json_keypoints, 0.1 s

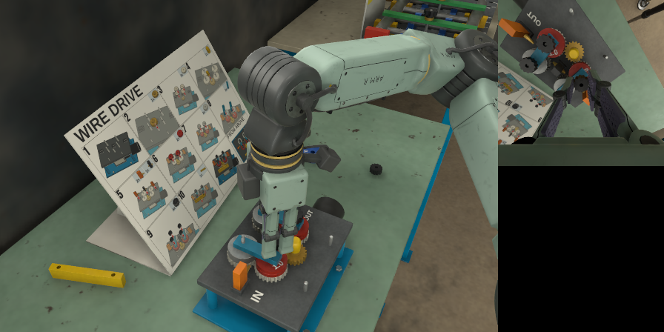R 577 20 984, 0 0 -100, -73 68 0, 23. Base. Camera 401 397 1467, 38 -66 -65, -87 -49 0
{"arm": {"points": [577.3, 20.4, 1103.7, 592.8, 5.4, 983.7, 561.0, 34.9, 983.7]}, "base": [0.0, 0.0, 0.000]}

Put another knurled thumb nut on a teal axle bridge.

{"arm": {"points": [577.6, 19.5, 1099.7, 584.5, 12.4, 979.7, 569.9, 26.0, 979.7]}, "base": [0.0, 0.1, 0.000]}
